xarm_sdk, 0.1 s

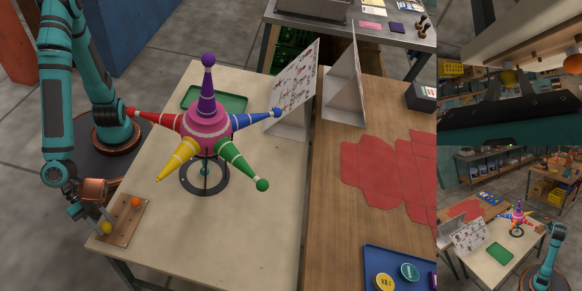R 10 -667 40, 41 -71 -57, 86 50 0, 34. Base. Camera 179 -1126 928, 25 59 -77, 94 -33 6
arm.set_servo_cartesian([10.1, -666.8, 40.4, 180.0, 55.1, 120.1])
arm.set_gripper_position(263)
base.move(0.0, 0.0, 0.0)

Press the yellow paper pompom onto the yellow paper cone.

arm.set_servo_cartesian([16.7, -668.4, 76.2, 174.4, 55.7, 116.6])
arm.set_gripper_position(0)
base.move(0.1, 0.0, 0.0)
